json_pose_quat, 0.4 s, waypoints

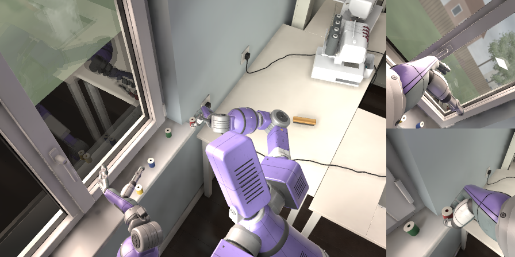R 543 -308 269, 57 25 -78, 40 -91 0, 13, tips 16 26 124, 15 63 126, 7 45 63, -10 42 56. L 470 178 622, 48 -88 2, -88 -47 4, 96, tips 15 12 123, 21 -106 124, 4 -106 125, -13 -107 122. Camera -36 487 1557, 35 -47 -81, -84 -54 -4
{"right": {"position": [0.543, -0.308, 0.269], "rotation": [0.069, -0.923, -0.195, -0.325], "gripper": 0.013, "thumb": [0.016, 0.026, 0.124], "index": [0.015, 0.063, 0.126], "middle": [0.007, 0.045, 0.063], "ring": [-0.010, 0.042, 0.056]}, "left": {"position": [0.470, 0.178, 0.622], "rotation": [0.380, 0.607, -0.344, 0.607], "gripper": 0.096, "thumb": [0.015, 0.012, 0.123], "index": [0.021, -0.106, 0.124], "middle": [0.004, -0.106, 0.125], "ring": [-0.013, -0.107, 0.122]}}

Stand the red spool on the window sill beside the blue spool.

{"right": {"position": [0.558, -0.207, 0.279], "rotation": [0.109, -0.893, -0.303, -0.314], "gripper": 0.000, "thumb": [0.016, 0.038, 0.121], "index": [0.017, 0.052, 0.122], "ring": [-0.010, 0.043, 0.056]}}
